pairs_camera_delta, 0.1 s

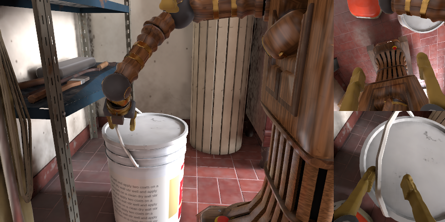R -144 44 836, -8 50 86, 99 10 3, 49. L 7 -225 547, 0 95 32, 10 -32 94, 100. Camera 729, 0 -95 -32

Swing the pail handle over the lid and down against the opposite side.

R: position x=+67 y=-16 z=-17 rotation rx=-2.5 ry=-1.9 rz=+0.9 grip=-1 | L: position x=+0 y=+0 z=+0 rotation rx=+0.0 ry=+0.0 rz=+0.1
